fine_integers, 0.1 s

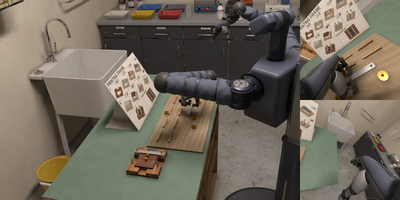R 538 -247 293, 0 0 -100, 100 0 0, 96, tips 15 -12 123, 21 106 124, 4 106 125, -13 107 122, -28 104 102. L 450 128 36, 2 1 -100, -80 -59 -2, 17, tips 17 -24 107, 17 -69 108, 6 -44 74, -10 -40 66, -21 -39 59. Base. Camera -607 1228 966, 68 -54 -50, -65 -75 -8
53757,-24666,29293,-22208,-22213,7,9600,1494,-1202,12307,2111,10563,12424,395,10632,12533,-1255,10667,12163,-2815,10435,10223,44993,12785,3587,-27889,14092,-144,1696,1658,-2448,10671,1695,-6913,10783,648,-4376,7372,-979,-4043,6577,-2149,-3881,5929,0,0,0

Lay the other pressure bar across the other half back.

53749,-24665,29298,-22210,-22214,5,9600,1492,-1200,12307,2112,10562,12425,393,10631,12533,-1256,10666,12164,-2816,10434,10224,44938,12866,2525,-27703,14456,-145,1537,1706,-2595,10622,1745,-6663,10734,649,-4367,7337,-981,-4043,6525,-2119,-3883,5851,3,-1,0
